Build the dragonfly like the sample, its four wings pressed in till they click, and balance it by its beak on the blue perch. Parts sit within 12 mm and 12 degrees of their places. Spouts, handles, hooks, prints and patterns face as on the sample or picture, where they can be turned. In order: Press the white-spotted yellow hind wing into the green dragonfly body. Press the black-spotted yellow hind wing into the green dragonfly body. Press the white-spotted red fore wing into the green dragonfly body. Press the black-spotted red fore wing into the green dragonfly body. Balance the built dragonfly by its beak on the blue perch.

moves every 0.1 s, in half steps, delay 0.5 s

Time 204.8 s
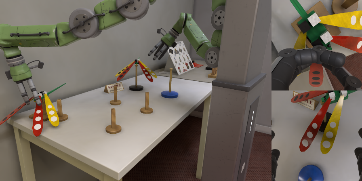C517 R531537549440579511532511594126t518426647i518574647m482574647r482426647e600530485 L394569446517598514552503415047t518585642i518521603m482485647r482516647e460496429

L506514501491500513500m500501500r500498500
L506518501491500511500i500499502m500502500r500497500
L506522501495500509500i500499505r500495499
L509524500496500507500i500498506m500503499r500491498
Li500497507m500504498r500489497
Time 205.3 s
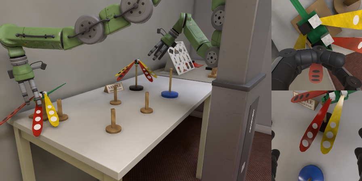C517 R531536549440579511532511594126t518426647i518574647m482574647r482426647e600530485 L394570446509599510553504415047t518585642i518522602m482485647r482516647e465501430

Li500495509r500488496
L508514498501502494500
L508506498507502488500
L505500498510500485500i500500504m500501500r500497499
L503496499510500485500i500501504m500503500r500497498
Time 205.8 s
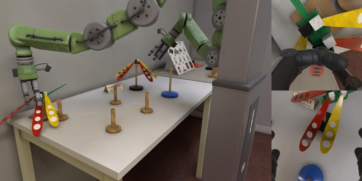C517 R531536549440579511532511594126t518426647i518574647m482574647r482426647e600530485 L394570446499600504553504415046t518585642i518523598m482485647r482518648e471506432

L503496499506502489500m500505499r500496498
Li500501503m500507498r500495497
Lm500509497r500494497
Li500499500m500511496r500493497
hold
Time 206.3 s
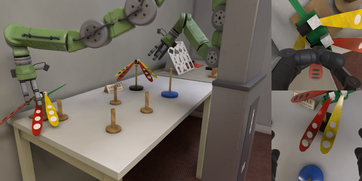C517 R531537549440579511532511594126t518426647i518574647m482574647r482426647e600530485 L395570446506599508553503415048t518585642i518521602m482483647r482516647e467503431

Li500499498m500494500r500505500
Lm500493500r500507500
Lr500506499
Lm500494500r500505500
Lm500499500r500501500
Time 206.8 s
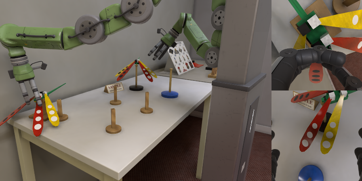C517 R531536549440579511532511594126t518426647i518574647m482574647r482426647e600530485 L395569446511599510552503415046t518585642i518523604m482485647r482516646e464500430

Lr500499501
hold
Lm500501500
hold
hold
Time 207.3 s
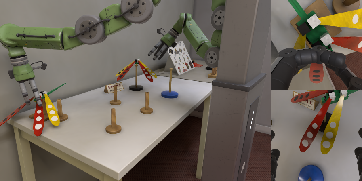C517 R531536549440579511532511594126t518426647i518574647m482574647r482426647e600530485 L395570446511599510552503415047t518585642i518522603m482478647r482522646e464500430

L502494501
L502490501
L503478499
L504468500499502502500
L504460500499508506500
L506456501499518511500
L507458499497532519500
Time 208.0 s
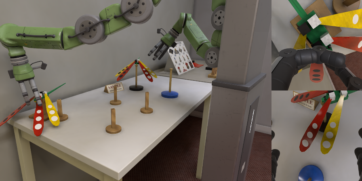C517 R531536549440579511532511594126t518426647i518574647m482574647r482426647e600530485 L395569446511599510552503415047t518584642i518522603m482478647r482521647e464500430

Re499502502 L507466499494546524500e541514504
L510476499491556529500
L511482501487564532500
L512486500483570532500
L512484500479574530500
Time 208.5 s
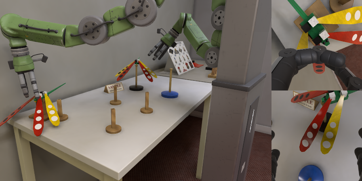C517 R531536549440579511532511594126t518426647i518574647m482574647r482426647e600530485 L395560446506599509544505410047t518584642i518522603m482479647r482521647e467501431

L509484500478574524500
L509484500475574516500
L508486498470576509500
L509486500466576504500
L507484499463574498500
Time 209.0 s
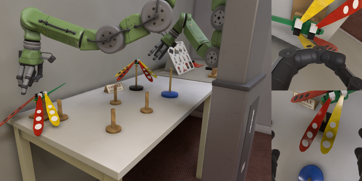C517 R531537549440579511532511594126t518426647i518574647m482574647r482426647e600530485 L396555446481598501487499401047t518584642i518522603m482479647r482521647e481508431

L507484499460572489500
L506484501457570483500
L506484501455568478500
L505486503454564472500
L505488503455560470500
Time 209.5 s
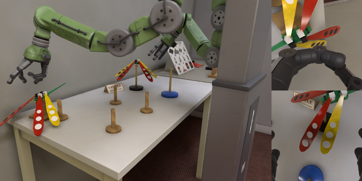C517 R531537549440579511532511594126t518426647i518574647m482574647r482426647e600530485 L398551446469595495433475430047t518585642i518522603m482479647r482521647e490511432

L505494503461554472500
L506502501466544474500
Re499502502 L504510500475532479500e486476517
Re499504502 L504516500484522487500e491484513
L503518499492510493500
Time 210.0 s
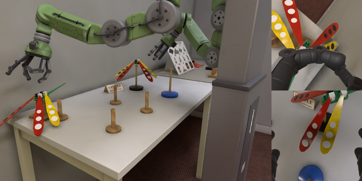C517 R531537549440579511532511594126t518426647i518574647m482574647r482426647e600530485 L399547445478594473403477502047t518585642i518522603m482479647r482521647e485503437

L503516499
hold
hold
hold
L503508499t500484505i500456542m500491500r500509500
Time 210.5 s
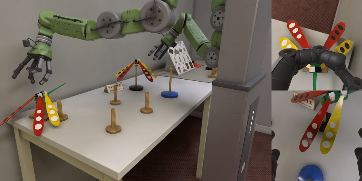C517 R531537549440579511532511594126t518426647i518574647m482574647r482426647e600530485 L400549445484589457407500536047t518584642i518522603m482479647r482521647e481496442

L503520499500502500500t500478505i500448544
L503534499
L502540501t500489501
L502536501t500495500
L503528499t500495499
L503518499t500492499
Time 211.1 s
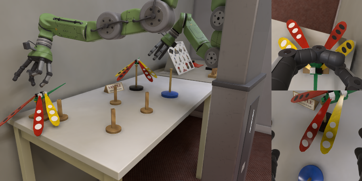C517 R531536549440579511532511594126t518426647i518574647m482574647r482426647e600530486 L400552445484589456407501536048t518582643i518518612m482477647r482523647e481497443

L503508499t500487500
L503502499t500484500
Lt500484500
Lt500487500
Lt500488500
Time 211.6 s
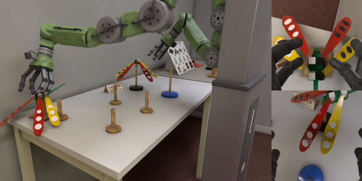C517 R531537549440579511532511594126t518426647i518574647m482574647r482426647e600530486 L400561445484589456407501536074t518560647i518470647m482470647r482530647e481501443

Lt500495499i500509498m500510498r500491498
Lt500493498i500499500m500509500r500491500
Lm500511499r500490499
Lt500496499m500510499r500491499
Lm500511499r500490499
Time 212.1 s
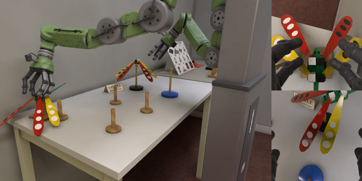C517 R531537549440579511532511594126t518426647i518574647m482574647r482426647e600530486 L400563445484589457407501537053t518538647i518470647m482470647r482530647e481501443

Lm500511498r500490499
Lm500512497r500490498
hold
hold
hold
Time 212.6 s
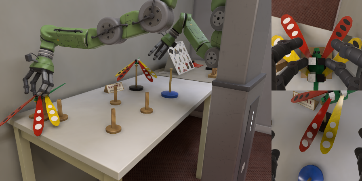C517 R531537549440579511532511594126t518426647i518574647m482574647r482426647e600530486 L400563445484589456407501537043t518529645i518470646m482480646r482521646e481501443

hold
R505498503501502498500 L501496498
R509498509502504496500 L501490498
R514496517506508494500 L503478499
R520496525508512490500e499494506 L504464502
R526494532509516487500 L506450506
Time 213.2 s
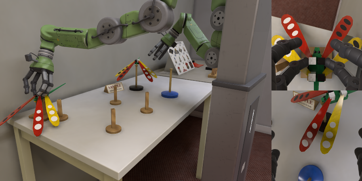C517 R531537549440579511532511594126t518426647i518574647m482574647r482426647e600530486 L400562445484589457407501537043t518528645i518469646m482481647r482520647e481501443

R531494540513518484500 L509440512503498499500
R533494543515520485500 L519434529505496496500
R534494546515522485500 L528432545507494495500m500511496
R538494551514524487500 L539438562511490492500
R543492558514524487500 L547446576512488491500
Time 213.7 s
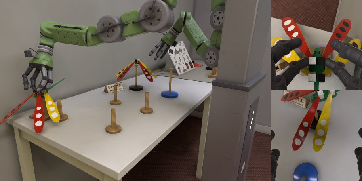C517 R534536554445582519539505592126t518426647i518574647m482574647r482426647e599530487 L400557446484589457407501537043t518528645i518469646m482481647r482520647e481500442

R548490566513526489500 L552452584515486490500
R553490573511528492500 L556458588516484488500
R557490579506530494500 L558466589516484488500
R558490582503528495500 L559470592515482490500
R554490576500526496500 L561474593513480489500r500490497
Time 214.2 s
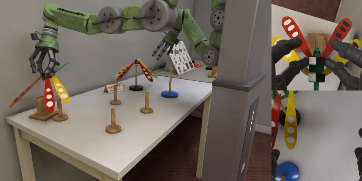C517 R544535567462584538556488582126t518426647i518574647m482574647r482426647e598529489 L407541457489592462405502532043t518528645i518469646m482481647r482520647e482492445

R548490563497522496500 L562476591513478489500
R533492543499516497500 L565482584513476489500
R520496525499510497500 L571486578511472488500
R510496510 L578488573509468489500
L585492570507464488500
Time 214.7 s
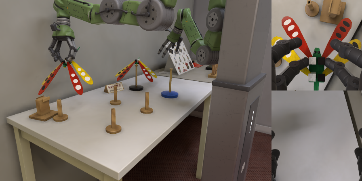C517 R558532588478584550573480565126t518426647i518574647m482574647r482426647e593529499 L422532481502596474402507518043t518528645i518469646m482481647r482520647e483483453

L588496564504462489500
L591498562504458489500
L592500560502458488500
L593500558501458487500
L596500553498458487500
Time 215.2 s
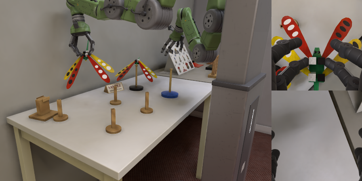C517 R565531597485585551579479557126t518426647i518574647m482574647r482426647e590527508 L440528503516597485401516494043t518528645i518469646m482482647r482520647e486479460

L598498545496456486500
L601498535494454485500
R502498496 L605496526490452485500
L609496514487452486500
L610494508484452487500
